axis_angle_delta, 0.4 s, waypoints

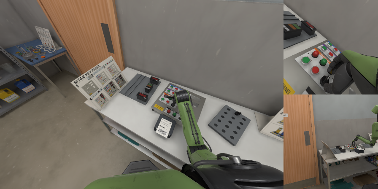R 528 -302 100, 0 -1 -100, 87 -49 0, 33, tips 16 24 124, 24 70 126, 6 73 126, -10 40 60. Base. Camera 127 -9 701, 64 -7 -76, -10 -99 0

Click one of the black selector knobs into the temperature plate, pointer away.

position: 0.0 0.0 0.2; rotation: 0.42 -0.10 -0.90 1.4; gripper: 3.3; thumb: -0.1 -0.1 0.0; index: 0.0 0.1 0.0; middle: 0.0 -0.2 -0.1; ring: 0.0 0.0 0.6
